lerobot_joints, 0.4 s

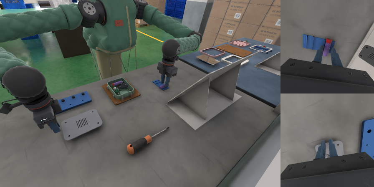R joints 38 88 -42 102 87 -86 -66, 622 -703 57, 0 0 -100, -98 17 0, 13. L joints 72 16 -77 101 74 -100 162, 696 -131 35, 1 0 -100, 99 -17 1, 26. Torso joints 574. Camera 1042 -679 473, -54 54 -64, 69 72 3
{"right_j1.pos": 37.9, "right_j2.pos": 87.8, "right_j3.pos": -41.7, "right_j4.pos": 102.4, "right_j5.pos": 87.2, "right_j6.pos": -86.1, "right_j7.pos": -66.1, "right_grip.pos": 12, "left_j1.pos": 72.3, "left_j2.pos": 15.9, "left_j3.pos": -77.4, "left_j4.pos": 100.6, "left_j5.pos": 73.7, "left_j6.pos": -99.9, "left_j7.pos": 161.7, "left_grip.pos": 23, "t1.pos": 574.3}

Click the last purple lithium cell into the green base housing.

{"right_j1.pos": 37.9, "right_j2.pos": 87.8, "right_j3.pos": -41.7, "right_j4.pos": 102.4, "right_j5.pos": 87.2, "right_j6.pos": -86.1, "right_j7.pos": -66.1, "right_grip.pos": 12, "left_j1.pos": 72.1, "left_j2.pos": 16.1, "left_j3.pos": -78.5, "left_j4.pos": 100.4, "left_j5.pos": 73.3, "left_j6.pos": -98.8, "left_j7.pos": 161.6, "left_grip.pos": 23, "t1.pos": 573.5}
